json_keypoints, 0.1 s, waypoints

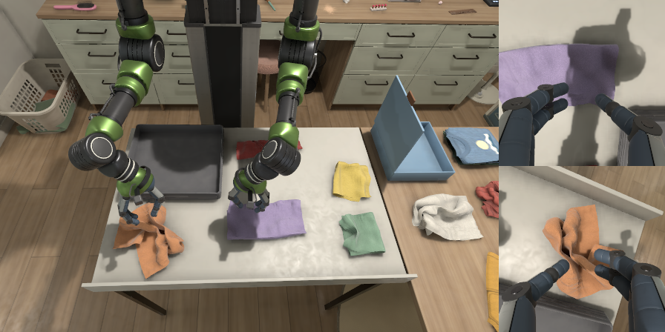R 496 -221 127, 38 0 -93, 39 -91 16, 32, tips 0 -25 145, 12 24 146, -12 24 146. L 454 73 90, 13 0 -99, -12 -99 -2, 34, tips 0 26 146, 12 -25 147, -12 -25 146. Base. Camera 828 35 868, -55 5 -83, 4 100 3
{"right": {"points": [450.6, -220.3, 238.3, 485.7, -197.2, 122.9, 505.8, -244.4, 131.3], "thumb": [0.0, -25.1, 145.3], "index": [11.5, 24.2, 146.2], "middle": [-11.5, 23.9, 146.3]}, "left": {"points": [439.4, 72.8, 209.3, 451.1, 46.0, 89.8, 457.8, 100.0, 90.7], "thumb": [0.0, 26.1, 145.6], "index": [11.5, -25.4, 146.7], "middle": [-11.5, -25.5, 146.5]}, "base": [0.0, 0.0, 0.000]}

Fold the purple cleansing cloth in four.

{"right": {"points": [450.7, -221.2, 238.4, 485.6, -197.9, 123.0, 505.9, -245.3, 131.4], "thumb": [0.0, -24.9, 144.8], "index": [11.5, 24.7, 146.1], "middle": [-11.5, 25.0, 146.4]}, "left": {"points": [451.1, 58.1, 195.3, 459.8, 30.7, 75.5, 463.4, 85.8, 75.9], "thumb": [0.0, 25.8, 145.4], "index": [11.5, -25.6, 146.6], "middle": [-11.5, -25.7, 146.4]}, "base": [0.0, -0.1, 0.000]}
